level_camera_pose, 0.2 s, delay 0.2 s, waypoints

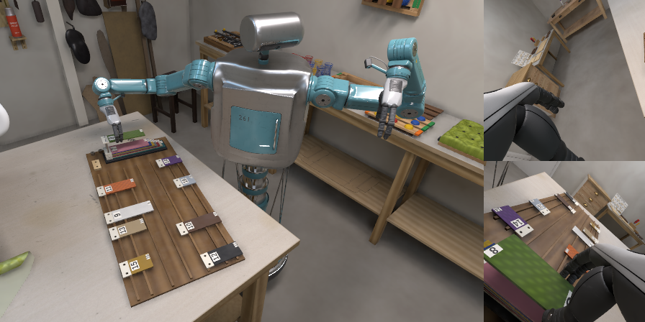R -508 821 1270, 0 100 0, 49 0 -87, 52, tips 15 13 124, 21 80 125, 4 80 125. L 447 487 884, 0 100 0, 23 0 97, 96, tips 15 12 123, 21 -106 124, 4 -106 125. Base. Camera 937, 3 59 81, 100 -5 0
R373705567500600500549500413052t500500500i500500500m500500500 L612622471500600500523500597096t500500500i500500500m500500500 B500500500

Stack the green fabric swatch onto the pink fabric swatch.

R373717567501600501547500412038t502527494i499482497m500490498
